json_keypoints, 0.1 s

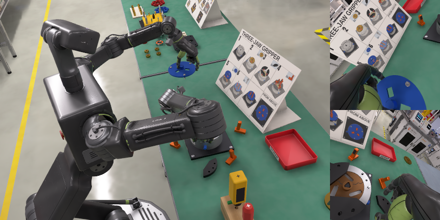R 395 -176 98, -1 0 -100, 76 -65 -1, 27, tips 14 17 124, 15 75 125, 7 44 73, -10 41 64, -21 39 59. L 563 230 151, -14 9 -99, -80 57 17, 48, tips 15 -4 125, 15 -90 126, 6 -45 63, -10 -43 56, -22 -42 51. Base. Camera -41 -980 1003, 27 73 -63, 89 -44 -12
{"right": {"points": [395.3, -176.5, 218.3, 376.6, -161.0, 98.4, 412.6, -191.4, 98.1], "thumb": [14.3, 17.5, 124.4], "index": [14.7, 75.4, 125.4], "middle": [6.6, 43.8, 73.5], "ring": [-10.0, 41.1, 64.5], "little": [-21.2, 39.4, 58.8]}, "left": {"points": [579.4, 219.2, 269.5, 535.5, 250.0, 156.9, 590.5, 211.0, 145.5], "thumb": [15.1, -3.8, 124.8], "index": [14.9, -89.7, 125.6], "middle": [6.3, -44.7, 62.8], "ring": [-10.4, -42.7, 56.3], "little": [-21.8, -41.6, 51.4]}, "base": [0.0, 0.0, 0.000]}

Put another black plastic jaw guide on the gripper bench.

{"right": {"points": [399.1, -146.8, 226.5, 378.8, -133.6, 106.6, 418.9, -158.2, 106.4], "thumb": [14.5, 18.0, 124.4], "index": [14.8, 75.1, 125.4], "middle": [6.6, 44.0, 73.9], "ring": [-10.0, 40.8, 65.1], "little": [-20.9, 39.4, 59.6]}, "left": {"points": [579.1, 219.0, 270.6, 541.1, 245.8, 156.7, 584.1, 215.3, 147.8], "thumb": [15.7, -23.0, 124.6], "index": [16.1, -68.3, 124.6], "middle": [6.3, -44.8, 62.7], "ring": [-10.6, -43.0, 56.1], "little": [-21.2, -40.9, 51.5]}, "base": [0.0, -0.2, 0.000]}
